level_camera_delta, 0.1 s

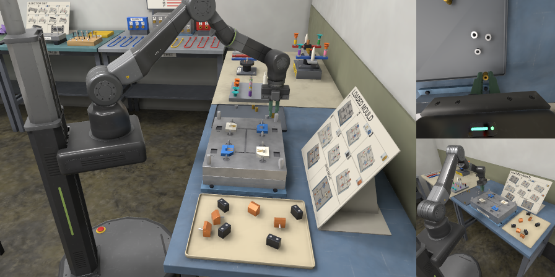R 261 617 1304, 0 100 0, 99 0 -13, 12. Base. Camera 687, -1 49 87, 100 2 0

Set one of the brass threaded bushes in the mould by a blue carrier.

R486465472500500500488 B500500500
